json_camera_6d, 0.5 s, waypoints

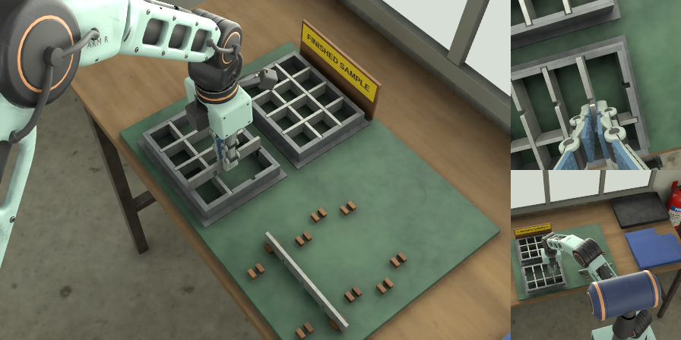R -49 -22 1031, 4 55 84, 60 66 -46, 5. Base. Camera 905, 0 -57 -82
{"arm": {"position": [-0.049, -0.022, 1.031], "rotation": [0.801, -0.517, 0.300, 0.597, 0.659, -0.458], "gripper": 0.005}, "base": [0.000, 0.000, 0.000]}

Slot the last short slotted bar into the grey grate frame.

{"arm": {"position": [-0.049, -0.012, 1.046], "rotation": [0.797, -0.496, 0.344, 0.604, 0.650, -0.461], "gripper": 0.000}, "base": [0.000, 0.000, 0.000]}
